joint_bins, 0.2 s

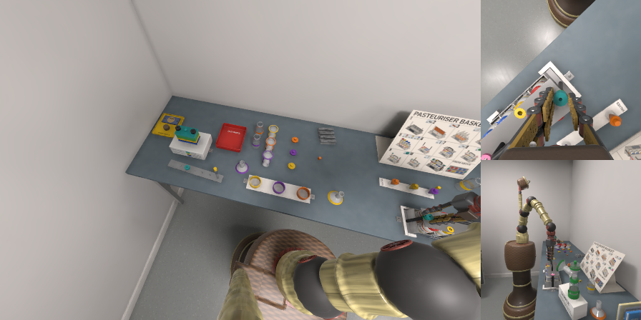R joints 53 24 29 78 0 48 163, 415 -507 133, 0 0 -100, 58 81 0, 26. Torso joints 280. Base. Camera 38 205 893, 45 15 -88, 30 -95 0

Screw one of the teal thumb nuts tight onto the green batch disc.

128 127 128 129 128 127 129 79 128 128 128 128
